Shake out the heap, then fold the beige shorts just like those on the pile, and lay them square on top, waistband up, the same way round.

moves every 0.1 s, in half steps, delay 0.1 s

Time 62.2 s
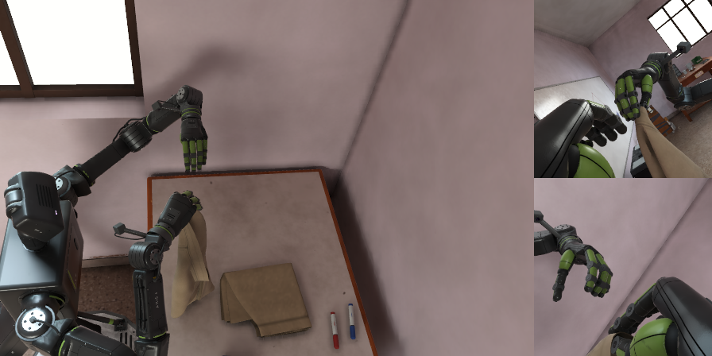C550 R479768442533564569528424558000t517539625i522551626m508550626r488547622l472549610e464807338 L476770478510577437487564576068t515495624i521412625m504412625r487412622l473413610e423805534

hold
hold
hold
hold
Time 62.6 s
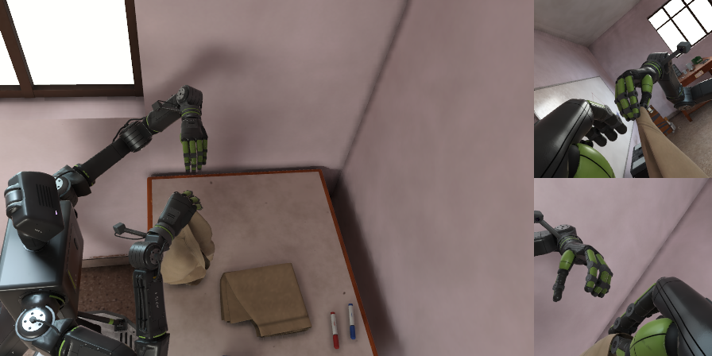C550 R479768442533564569528423558000t517539625i522551626m508550626r488547622l472549610e464807338 L476770478510577437487564576068t515495624i521412625m504412625r487412622l473413610e423805534

hold
hold
hold
hold
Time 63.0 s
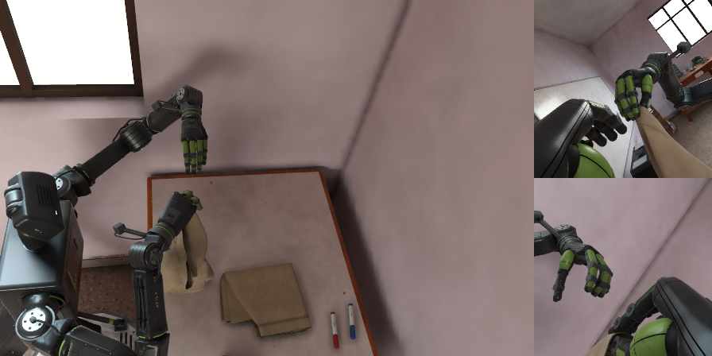C550 R479768442533564569528423558000t517539625i522551626m508550626r488547622l472549610e464807338 L476770478510577437487564576068t515495624i521412625m504412625r487412622l473413610e423805534

hold
hold
hold
hold
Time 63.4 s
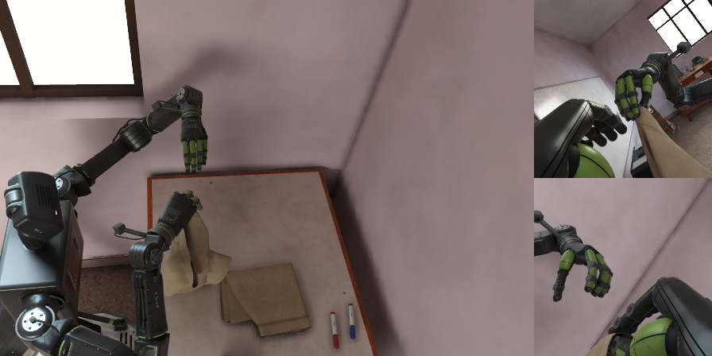C550 R479768442533564569528424558000t517539625i522551626m508550626r488547622l472549610e464807338 L476770478510577437487564576068t515495624i521412625m504412625r487412622l473413610e423805534

hold
hold
hold
hold
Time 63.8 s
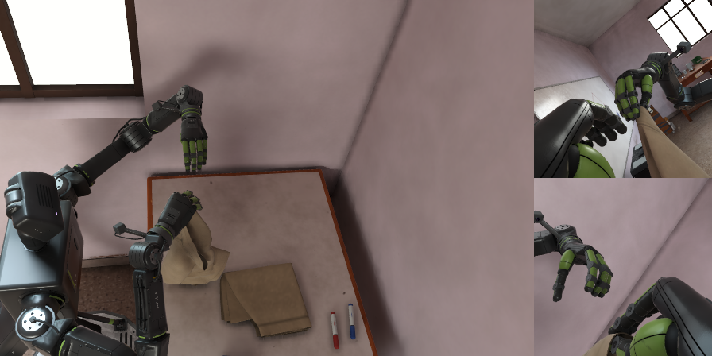C550 R479768442533564569528423558000t517539625i522551626m508550626r488547622l472549610e464807338 L476770478510577437487564576068t515495624i521412625m504412625r487412622l473413610e423805534

hold
hold
hold
hold
